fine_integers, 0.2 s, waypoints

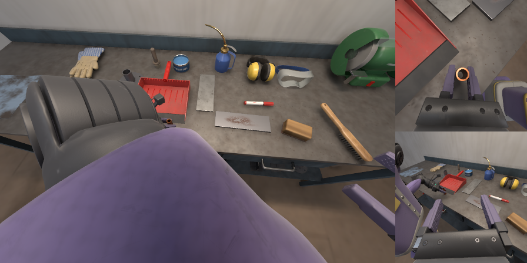R 258 -82 326, 13 98 -12, 99 -13 2, 68. L 148 315 60, 72 -9 -69, -12 -99 0, 20. Camera 64 48 507, 29 35 -89, 77 -64 0
25804,-8228,32621,-13941,-12370,-12544,6800,14773,31515,6043,28379,-1761,12175,2023

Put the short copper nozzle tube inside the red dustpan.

25814,-8214,32618,-13941,-12381,-12551,6800,15277,34428,9003,28755,-121,12442,27
